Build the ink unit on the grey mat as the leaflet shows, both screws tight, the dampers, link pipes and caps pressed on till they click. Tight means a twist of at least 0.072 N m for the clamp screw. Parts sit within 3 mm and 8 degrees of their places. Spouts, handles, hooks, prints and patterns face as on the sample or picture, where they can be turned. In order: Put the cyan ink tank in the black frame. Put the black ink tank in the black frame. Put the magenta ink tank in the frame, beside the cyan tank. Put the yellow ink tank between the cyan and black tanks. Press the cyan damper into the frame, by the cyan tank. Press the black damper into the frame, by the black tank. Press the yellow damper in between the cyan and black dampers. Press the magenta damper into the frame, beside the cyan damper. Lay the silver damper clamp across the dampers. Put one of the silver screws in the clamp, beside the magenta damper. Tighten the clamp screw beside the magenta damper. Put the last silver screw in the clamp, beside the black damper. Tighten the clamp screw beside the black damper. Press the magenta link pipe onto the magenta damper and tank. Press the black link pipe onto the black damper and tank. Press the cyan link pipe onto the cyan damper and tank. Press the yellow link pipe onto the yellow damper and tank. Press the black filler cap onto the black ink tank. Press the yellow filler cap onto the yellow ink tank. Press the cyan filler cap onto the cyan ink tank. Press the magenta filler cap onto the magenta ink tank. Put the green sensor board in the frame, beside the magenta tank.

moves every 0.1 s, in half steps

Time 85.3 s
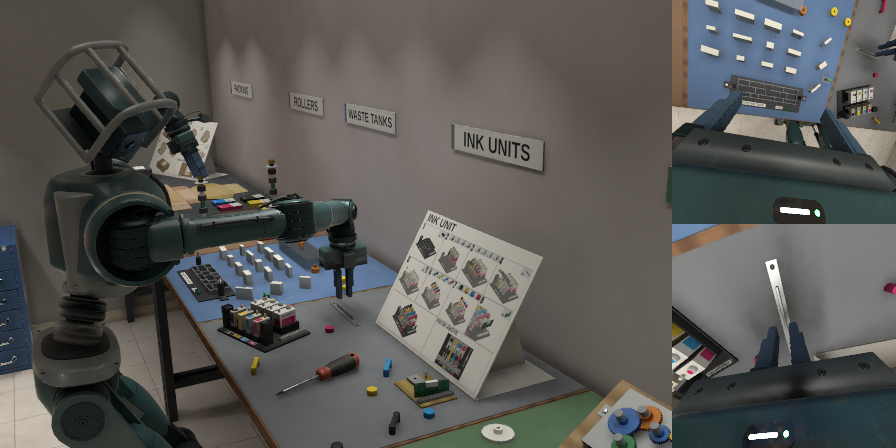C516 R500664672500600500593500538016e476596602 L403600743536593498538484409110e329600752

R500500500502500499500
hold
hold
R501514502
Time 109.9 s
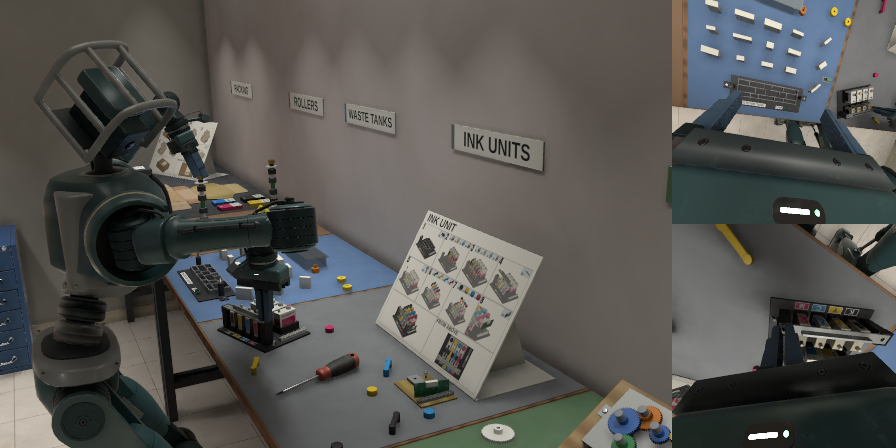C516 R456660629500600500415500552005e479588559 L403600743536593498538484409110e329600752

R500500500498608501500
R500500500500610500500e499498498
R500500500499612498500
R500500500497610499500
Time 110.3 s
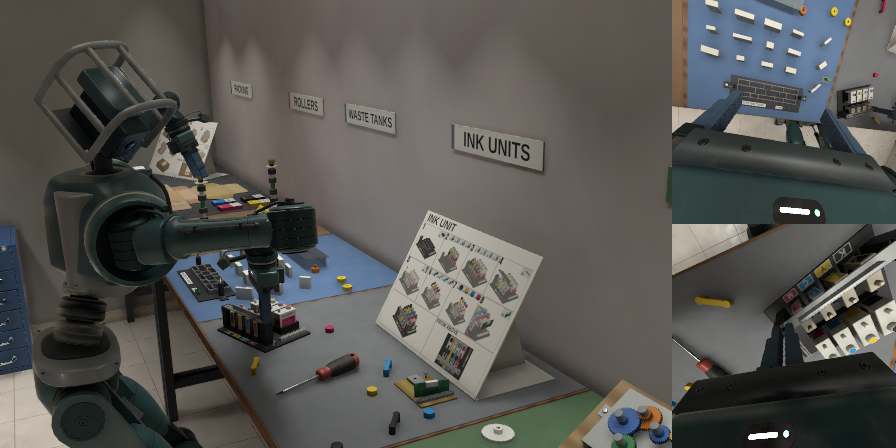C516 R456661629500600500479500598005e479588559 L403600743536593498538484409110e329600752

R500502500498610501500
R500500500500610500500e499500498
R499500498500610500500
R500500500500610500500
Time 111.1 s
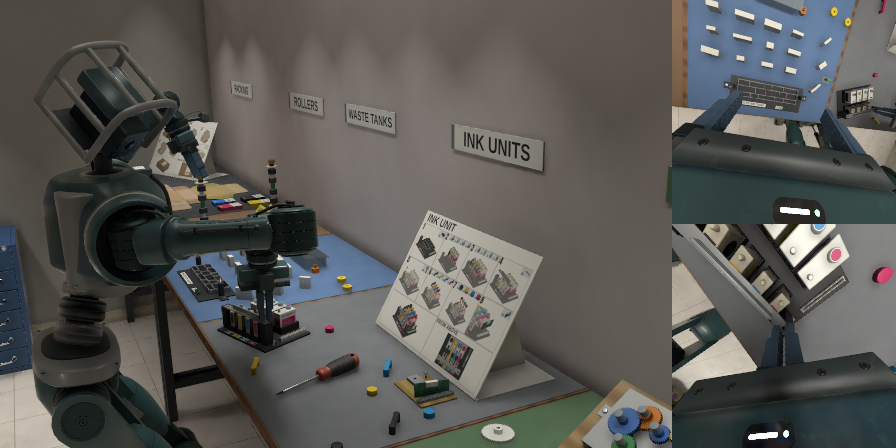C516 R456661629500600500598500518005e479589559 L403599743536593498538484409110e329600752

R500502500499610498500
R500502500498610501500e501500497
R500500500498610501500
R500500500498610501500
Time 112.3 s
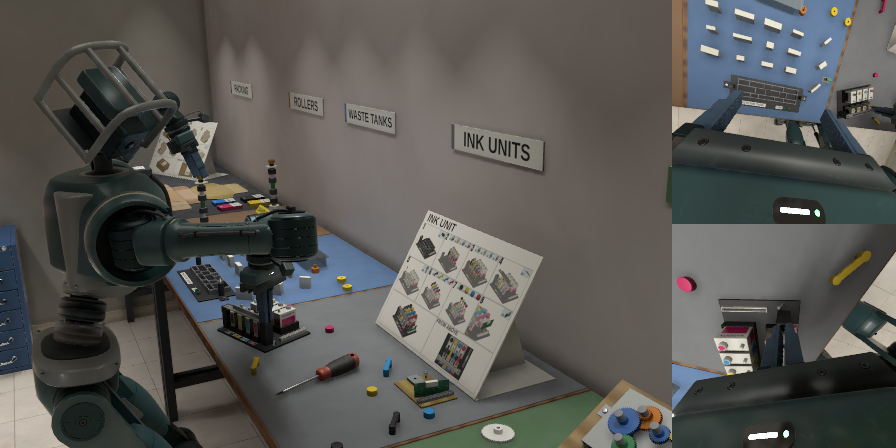C516 R456661629500600500441500419005e479591558 L403600743536593498538484409110e329600752

R500500500500520500500
hold
hold
R500498500
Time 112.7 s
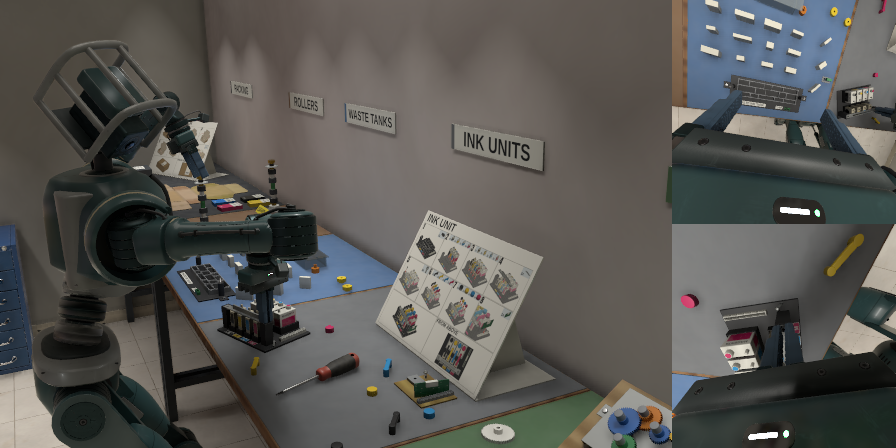C516 R456661629500600500434500425005e479591558 L403600743536593498538484409110e329600752

R500496500500500500510
hold
hold
hold
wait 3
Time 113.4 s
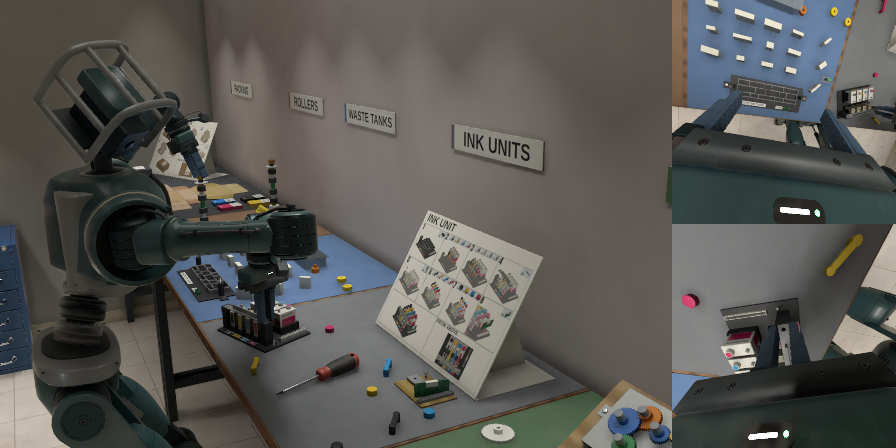C516 R456660629500600500434500425015e479590558 L403600743536593498538484409110e329600752

R500500500500494500500
R500500500500456500500
R500500500500414500500
R499500503502394499500
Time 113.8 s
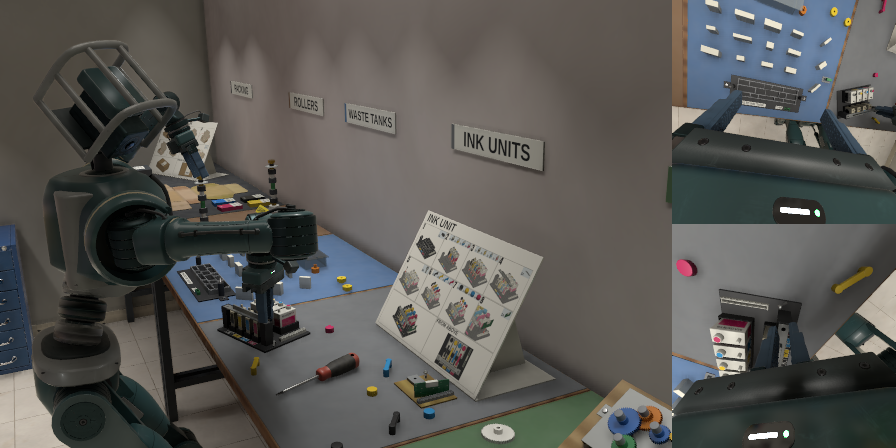C516 R456660629500600500470500405015e479591558 L403600743536593498538484409110e329600752

R498500501502390499500e500494500
R500500500500390500500
R500500500500390500500
R500500500502390499500
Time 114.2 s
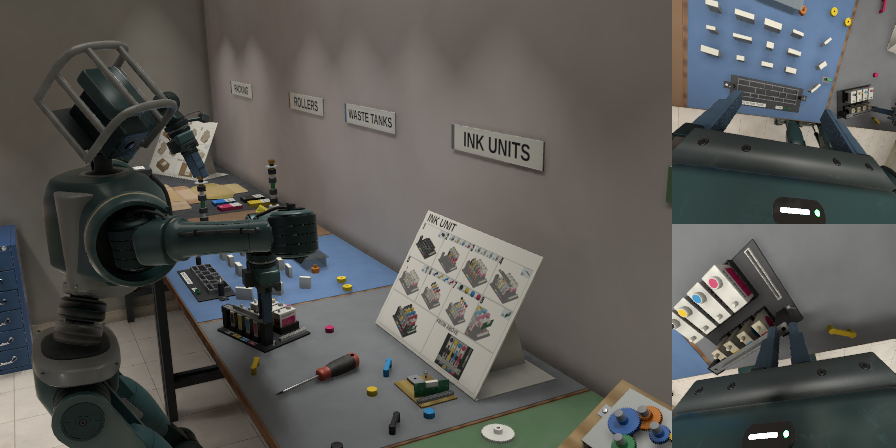C516 R456660629500600500548500412015e479590559 L403600743536593498538484409110e329600752

R500500500503390501500e499492498
R500500500502390499500
R500500500502390499500
R499502498500390500500
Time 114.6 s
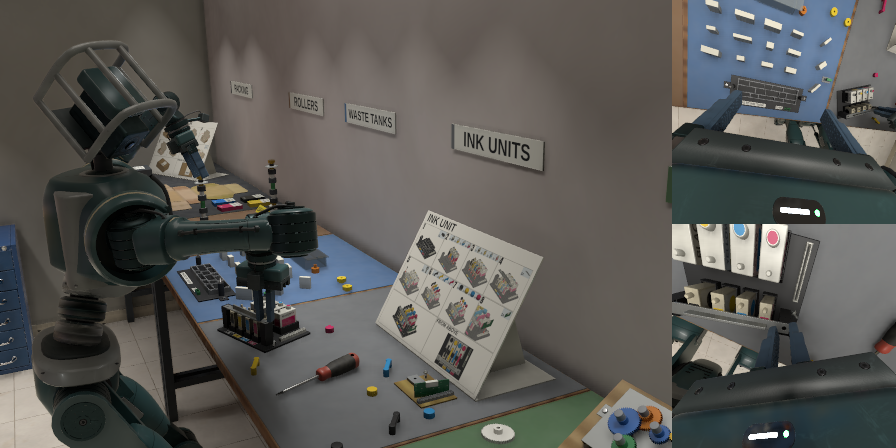C516 R456660629500600500596500473015e479589559 L403600743536593498538484409110e329600752

R502500499500390500500
R501500502500390500500e501494502
R500500500502390499500
R500500500502390499500
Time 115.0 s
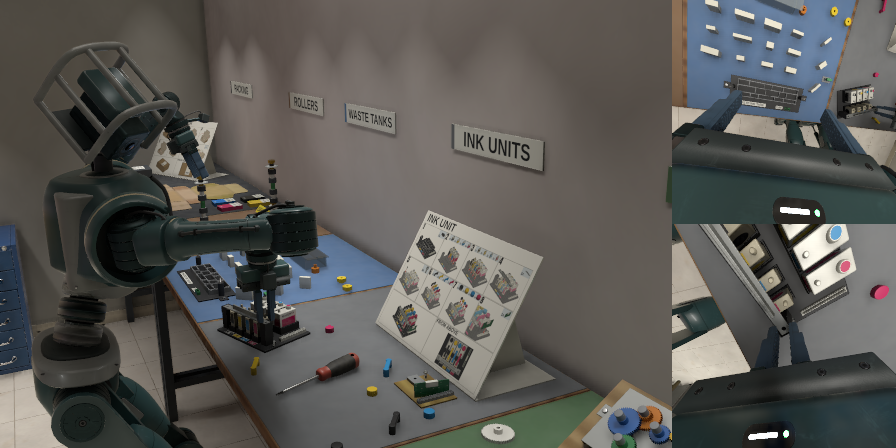C516 R456660629500600500586500551015e479589559 L403600743536593498538483409110e329600752

R500500500500390500500e501496502
R500500500500390500500
R500500500501390502500
R500500500503390501500e499496498
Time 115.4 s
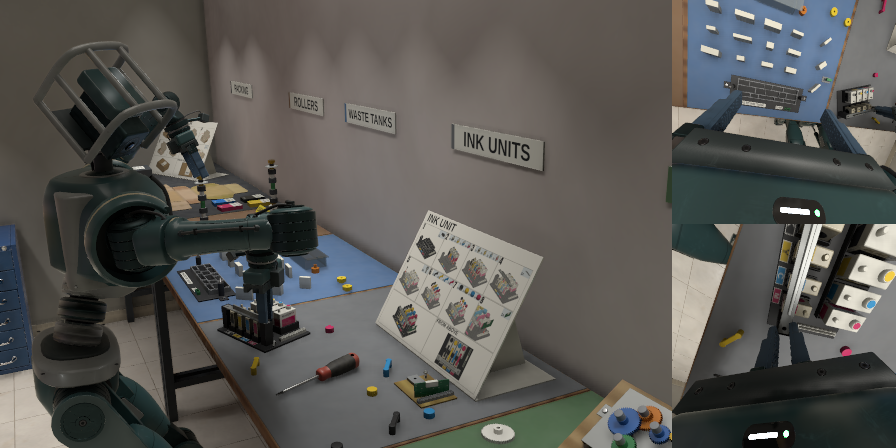C516 R456660629500600500523500597015e479589559 L403600743536593498538484409110e329600752

R500500500502390499500
R500500500502390499500
R500502500500388500500
R500500500500388500500e500492504
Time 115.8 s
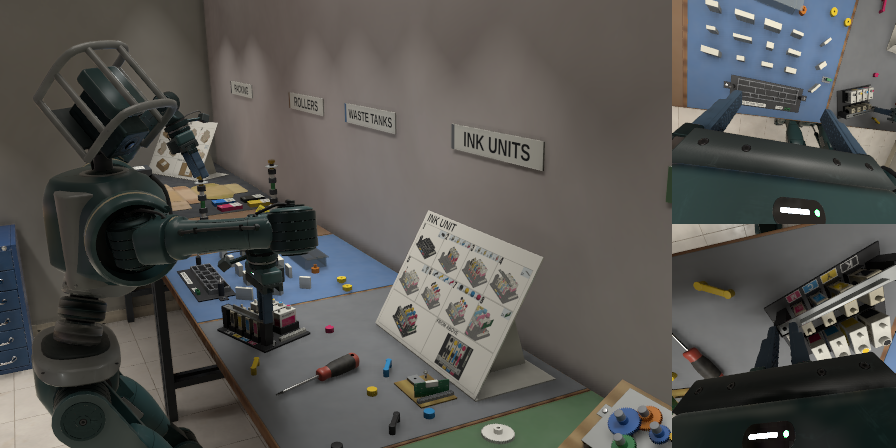C516 R456661629500600500445500584015e479589559 L403600743536593498538484409110e329600752

R500500500502390499500
R500500500502390499500
R500500500500398500500
R500500500500434500500
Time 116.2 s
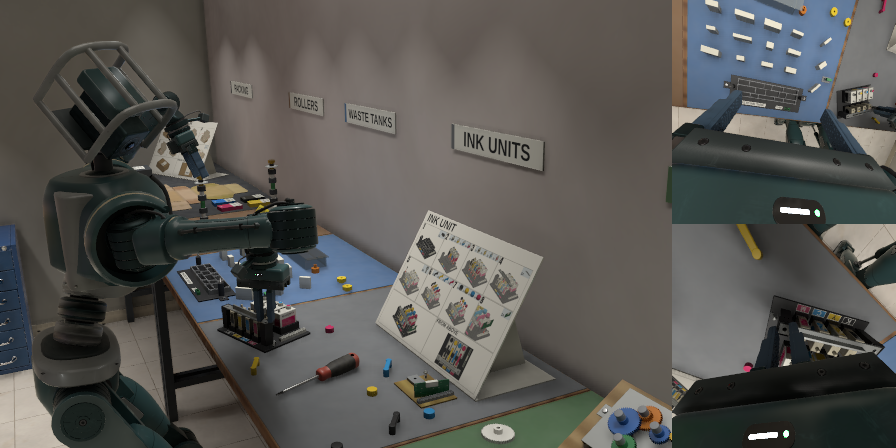C516 R456661629500600500403500524015e479588559 L403600743536593498538484409110e329600752

hold
R500500500500496500500
hold
hold
R500500500500500500492
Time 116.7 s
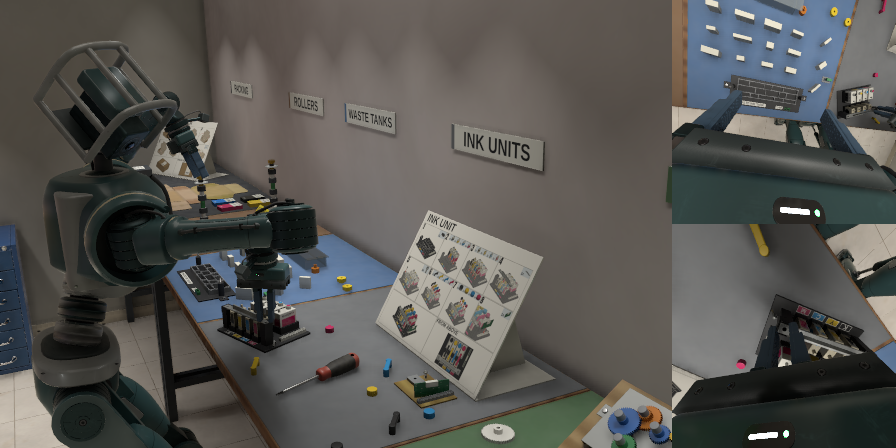C516 R456661629500600500402500519014e479588559 L403600743536593498538484409110e329600752

hold
hold
hold
R500500500500508500500
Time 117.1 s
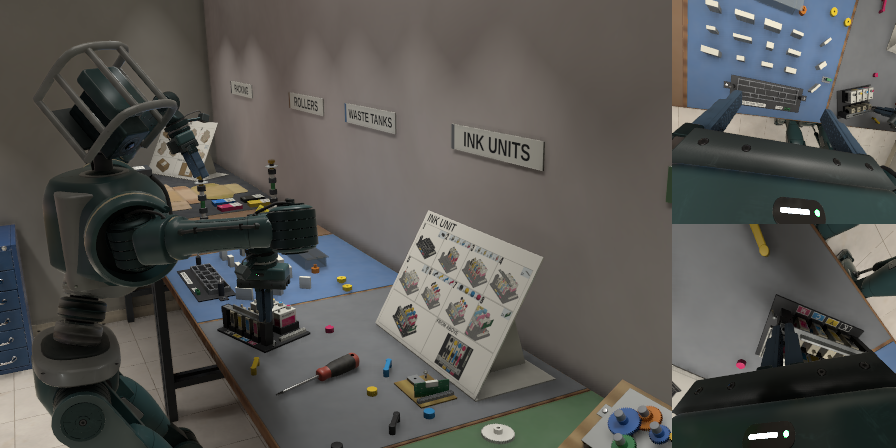C516 R456661629500600500402500520005e479588559 L403600743536593498538484409110e329600752

R500500500500546500500e499496503
R500500500500586500500
R500500500498604501500
R500500500498610501500
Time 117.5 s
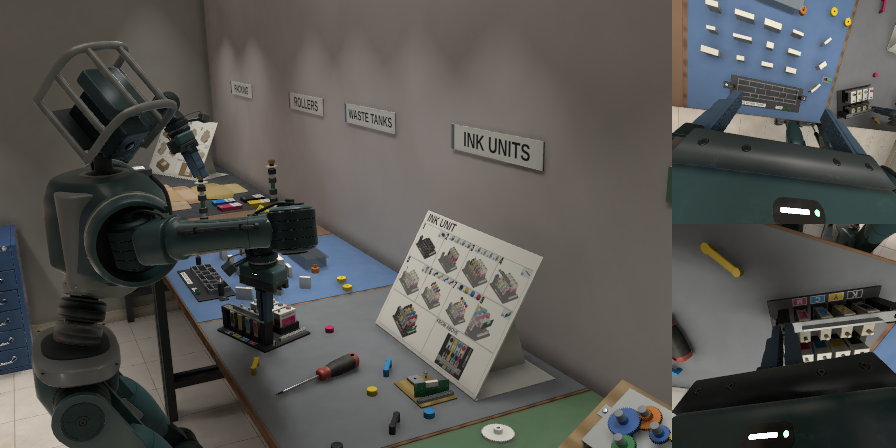C516 R456661629500600500431500572005e479588559 L403600743536593498538484409110e329600752

R500500500500610500500e499498503
R500500500500610500500
R500500500498610501500
R500500500498610501500
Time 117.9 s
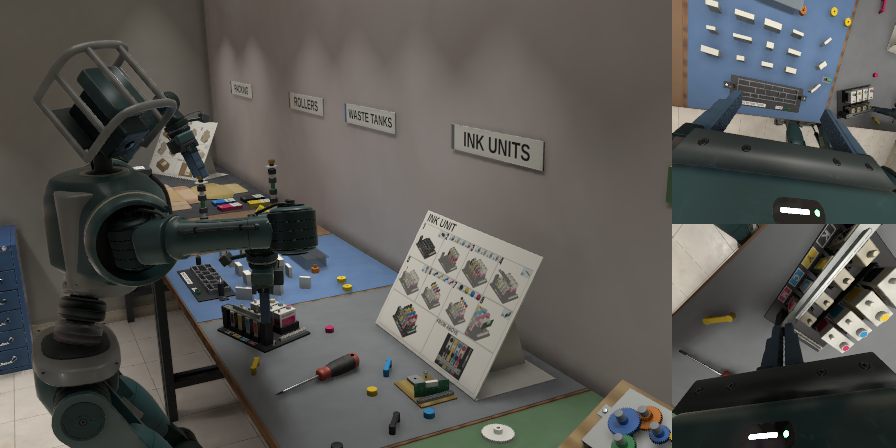C516 R456661629500600500505500600005e479588559 L403600743536593498538484409110e329600752

R500500500497610499500e501500502
R499500498497610499500
R500500500500610500500
R500500500500610500500e499500498
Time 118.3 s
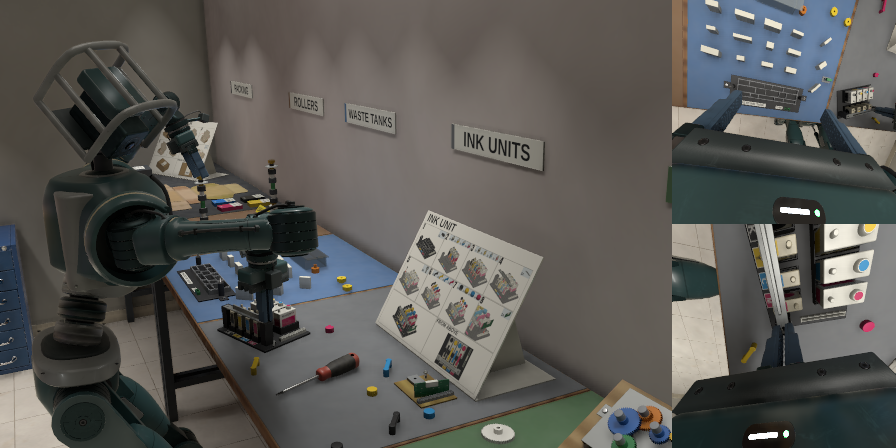C516 R456661629500600500575500566005e479589559 L403600743536593498538484409110e329600752

R500502500498610501500
R500500500498610501500
R500500500500610500500
R500500500499610498500e501498497
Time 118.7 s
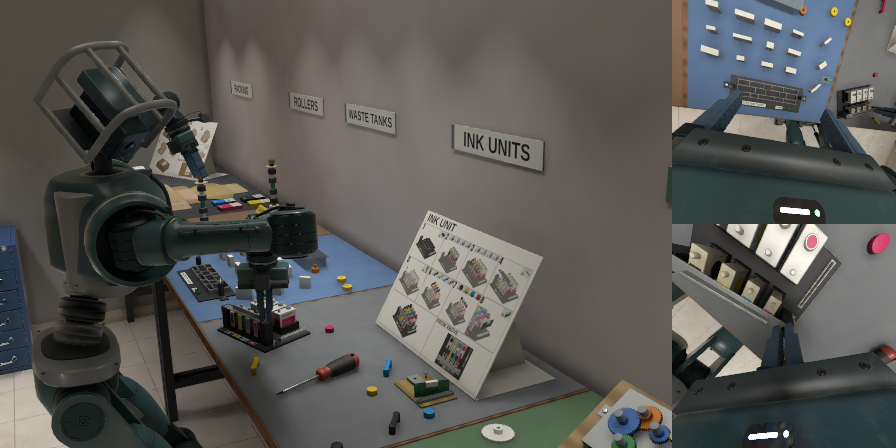C516 R456661629500600500600500491005e479590559 L403599743536593498538484409110e329600752

R500500500497608499500
R500500500498610501500
R500500500498610501500
R500500500500610500500e499500498
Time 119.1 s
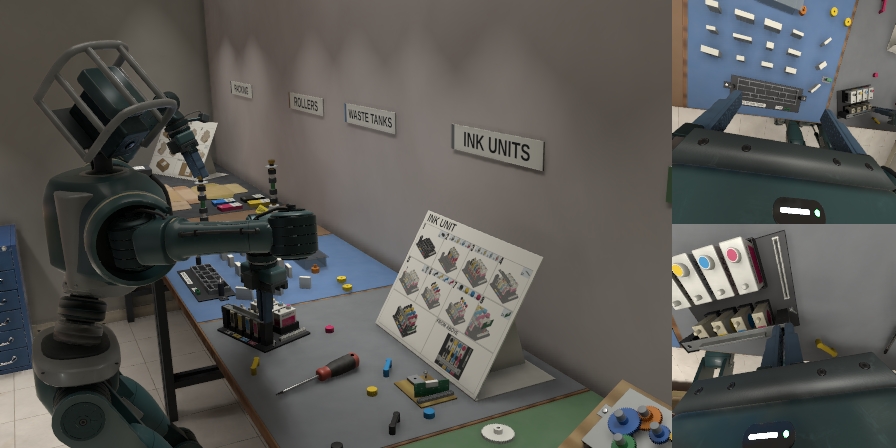C516 R456661629500600500563500422005e479590559 L403600743536593498538484409110e329600752

R498500501499610498500
R500500500498610501500
R500500500498610501500e500502500
R500500500498610501500
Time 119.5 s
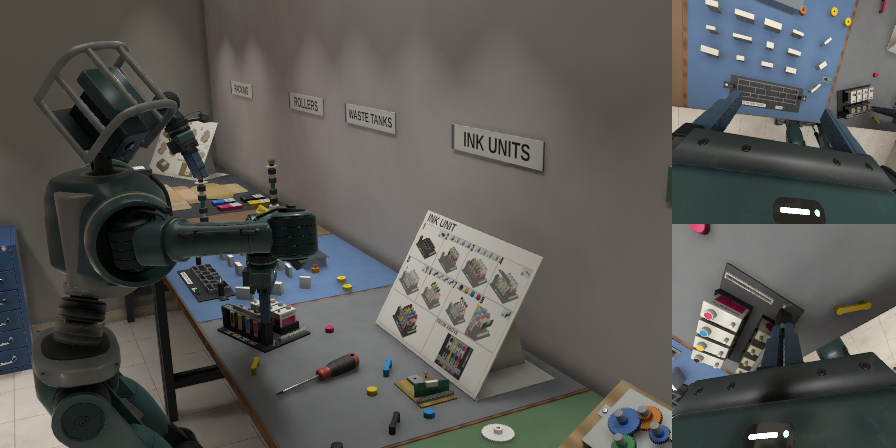C516 R456661629500600500488500401005e479591558 L403600743536593498538484409110e329600752

R500500500499610498500
R500500500500602500500
R500500500500564500500e500498500
R500500500498524501500
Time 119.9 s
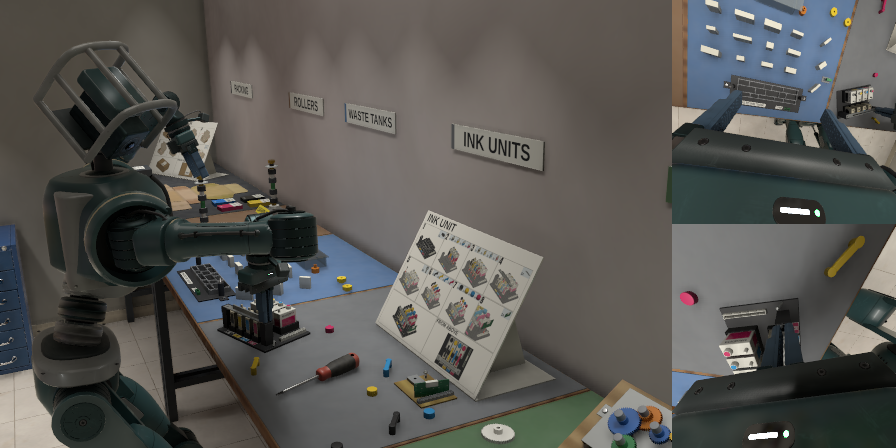C516 R456661629500600500435500424005e479591558 L403599743536593498538484409110e329600752

hold
R500502500500500500500
R500500500
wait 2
R500498500
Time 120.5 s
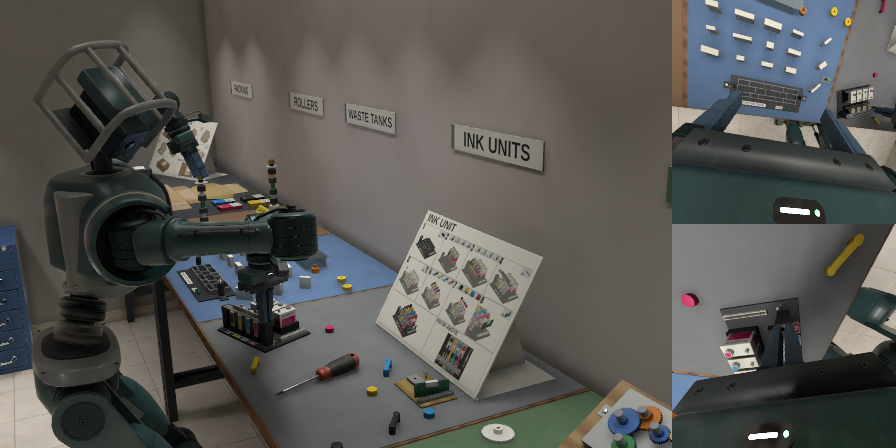C516 R456661629500600500434500425005e479591559 L403600743536593498538484409110e329600752

R500496500500500500510
R500496500
hold
hold
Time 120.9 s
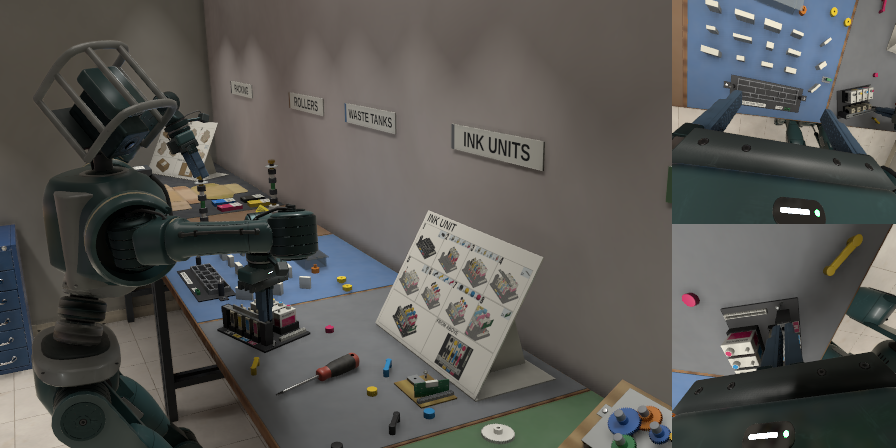C516 R456660629500600500434500425005e479591558 L403600743536593498538484409110e329600752

hold
hold
hold
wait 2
R500500500500494500500
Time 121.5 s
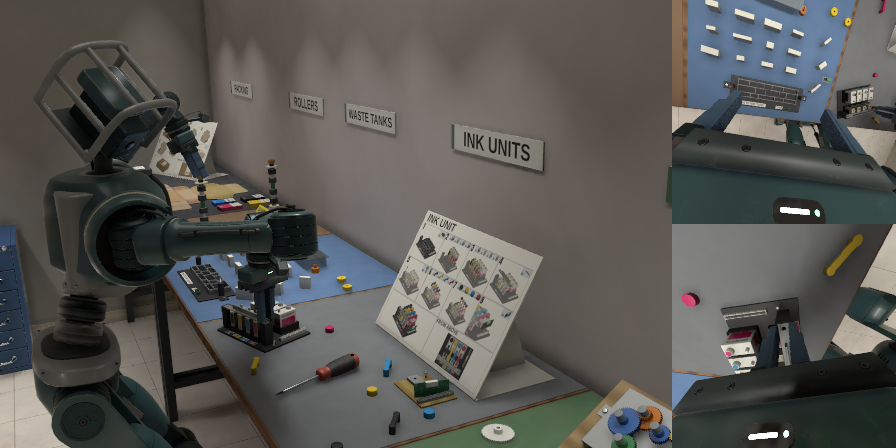C516 R456660629500600500434500425015e479591558 L403600743536593498538484409110e329600752

R500500500500456500500
R500500500500414500500
R500500500500394500500e501496497
R500500500502390499500
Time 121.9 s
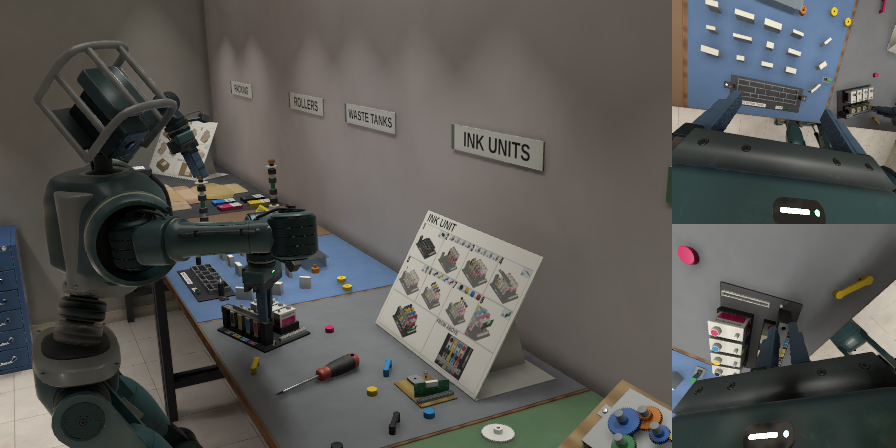C516 R456660629500600500480500402015e479590559 L403600743536593498538484409110e329600752

R500500500502390499500
R500500500501390502500e501494497
R500502500500390500500
R500502500502390499500
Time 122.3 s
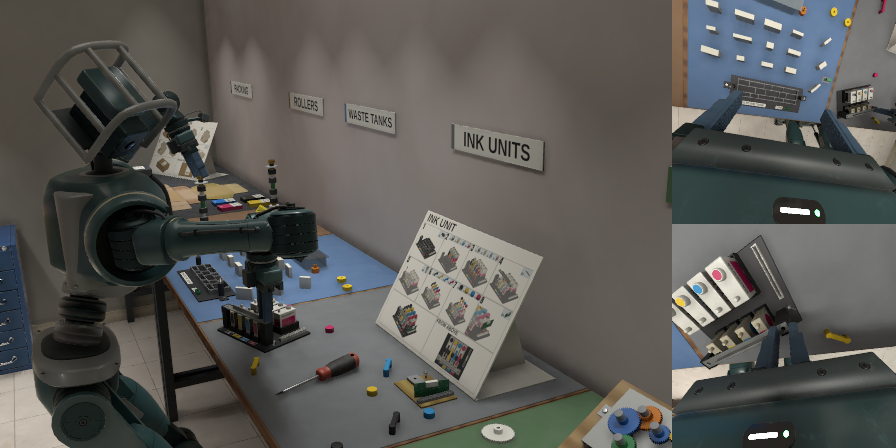C516 R456660629500600500557500418015e479590559 L403599743536593498538484409110e329600752

R498502501502390499500
R500500500502390499500e499494503
R500500500500390500500
R500498500500390500500
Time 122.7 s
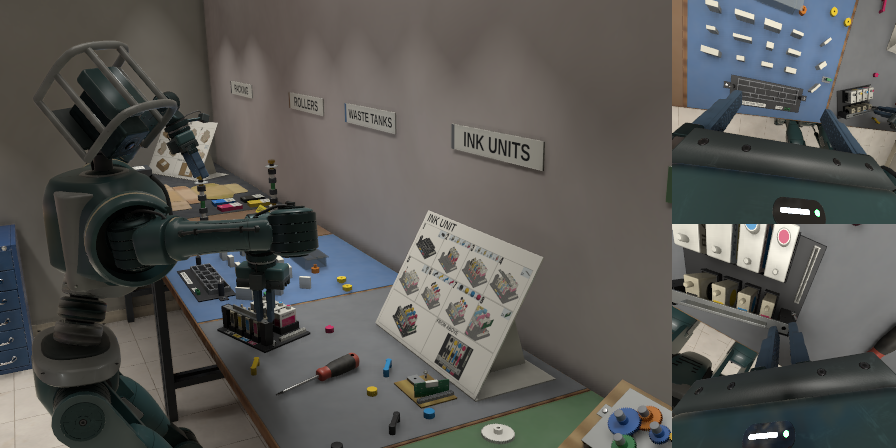C516 R456660629500600500599500484015e479589559 L403600743536593498538484409110e329600752

R500500500501390502500
R500500500501390502500e500496500
R500500500502390499500
R500500500502390499500
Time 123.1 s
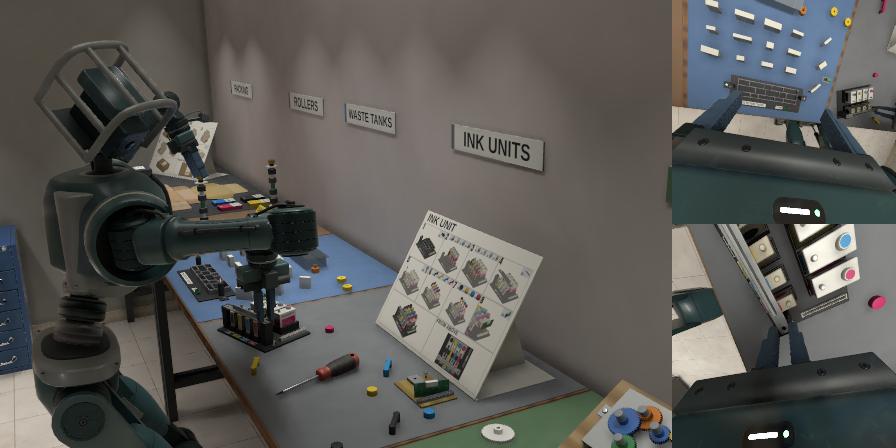C516 R456660629500600500580500560015e479589559 L403599743536593498538484409110e329600752

R499502498500390500500e500496500
R502502499500392500500
R500500500501390502500
R500500500503390501500e498496501
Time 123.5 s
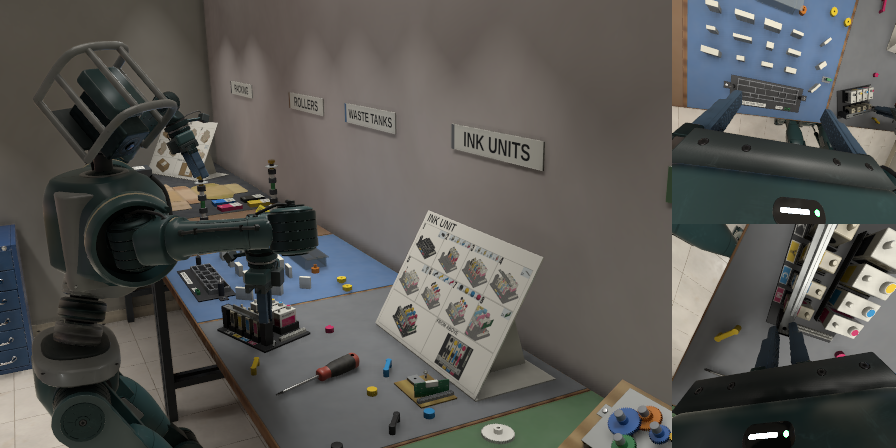C516 R456660629500600500512500599015e479589559 L403600743536593498538484409110e329600752

R500500500502390499500
R500500500502390499500
R500500500500390500500
R500500500500390500500e501496502
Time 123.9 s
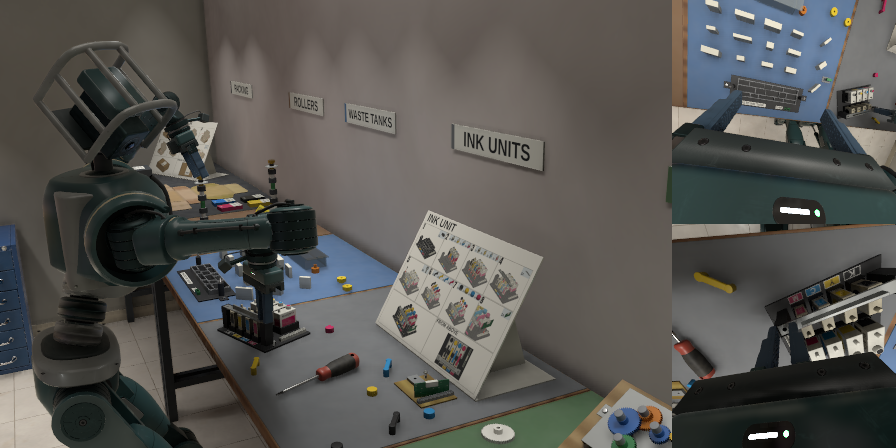C516 R456661629500600500437500578015e479588559 L403600743536593498538484409110e329600752

R501500502502390499500
R501500502502398499500
R500502500500436500500
R500500500500476500500
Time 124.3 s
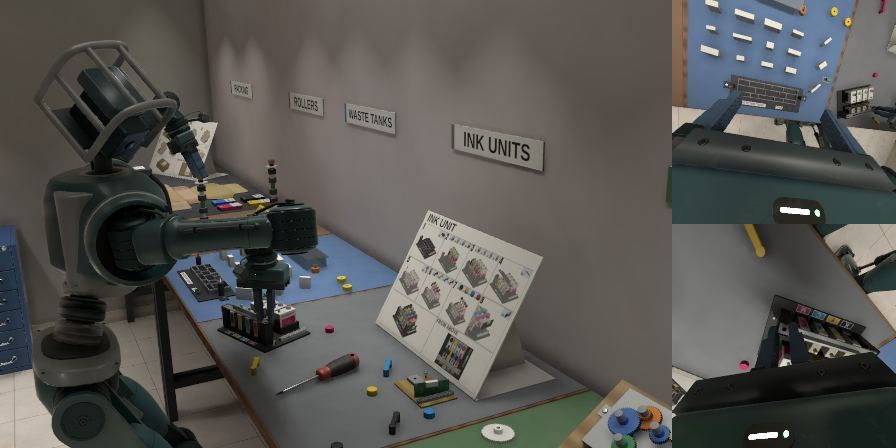C516 R456661629500600500402500521015e479588559 L403600743536593498538484409110e329600752

hold
R500500500500500500500
hold
R500500500500500500492
hold
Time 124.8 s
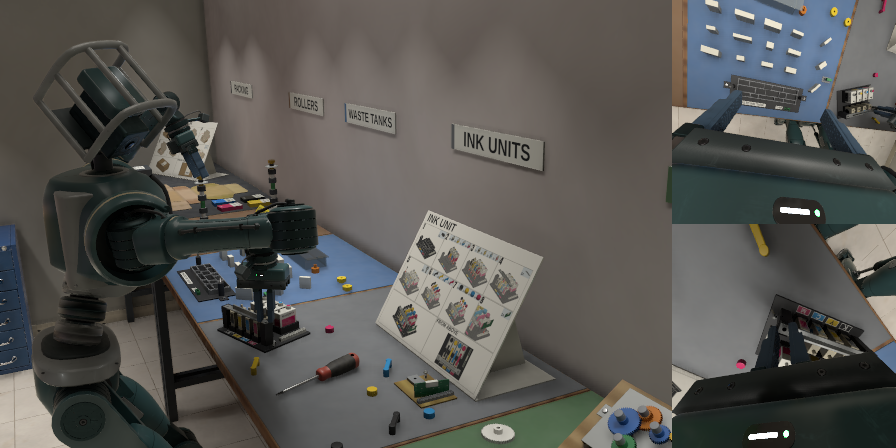C516 R456661629500600500402500519011e479588559 L403600743536593498538484409110e329600752

hold
hold
R500500500500508500500
R500500500500544500500e499496503
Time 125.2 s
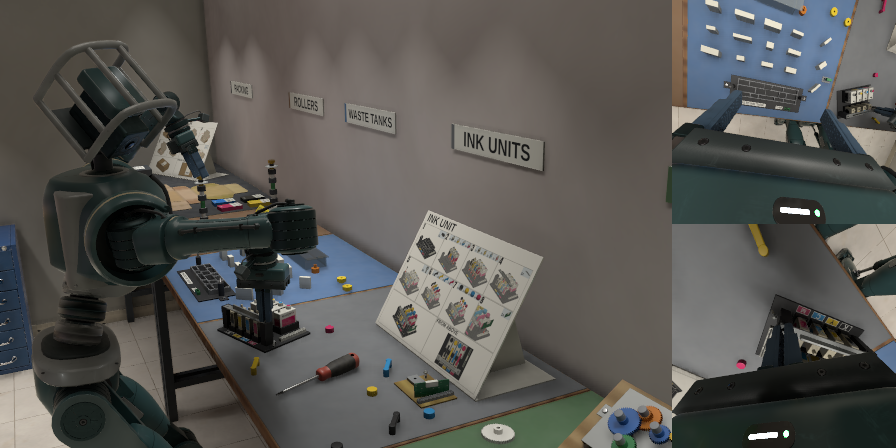C516 R456661629500600500402500521004e479588559 L403600743536593498538484409110e329600752

R500500500498584501500
R500500500498606501500
R500500500498610501500
R500500500500610500500e499498498
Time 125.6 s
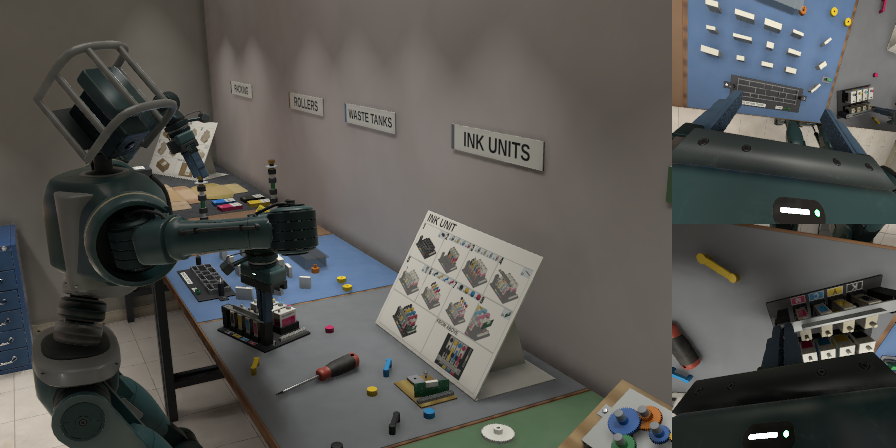C516 R456661629500600500439500579004e479589559 L403600743536593498538484409110e329600752

R499500498500610500500
R499500498500610500500
R500500500498610501500
R501500502498610501500e501500502
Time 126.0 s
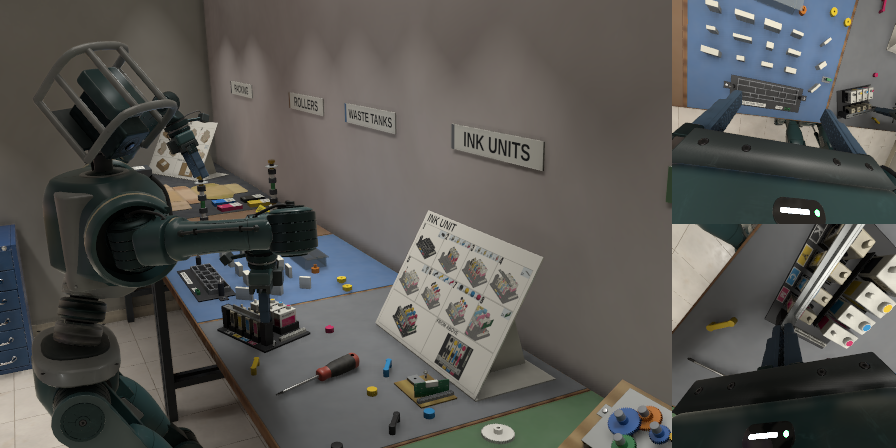C516 R456661629500600500514500599004e479589559 L403599743536593498538484409110e329600752

R500500500498610501500
R500500500498610501500
R500500500499610498500
R500500500499610498500e500498504
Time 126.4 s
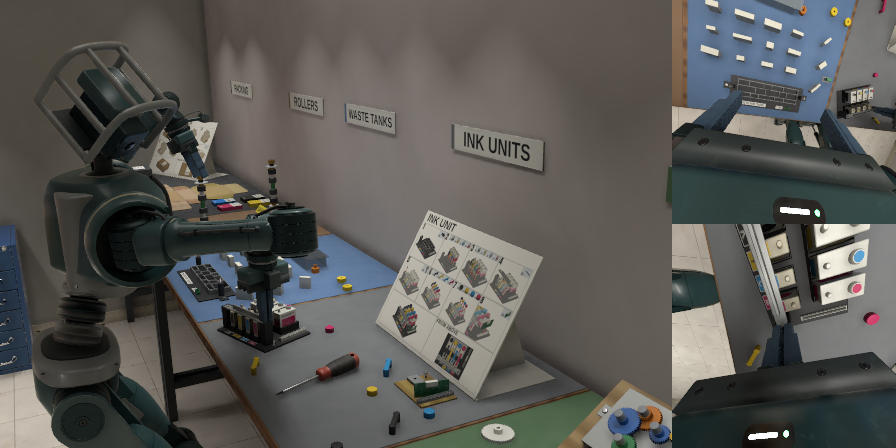C516 R456661629500600500581500558004e479590559 L403600743536593498538484409110e329600752

R498500501498610501500
R500500500498610501500
R499502498500610500500
R500500500500610500500e499500498
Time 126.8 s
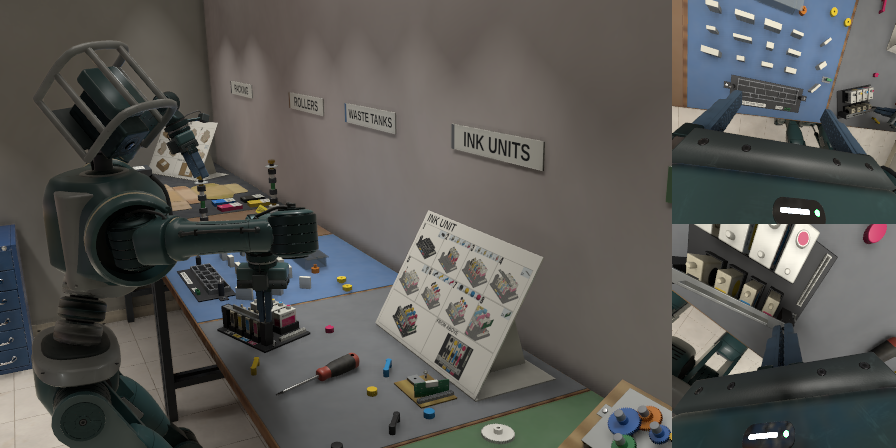C516 R456661629500600500598500482004e479590559 L403600743536593498538484409110e329600752

R500500500500610500500
R501500502498610501500
R500500500498610501500
R500500500497610499500e502498499
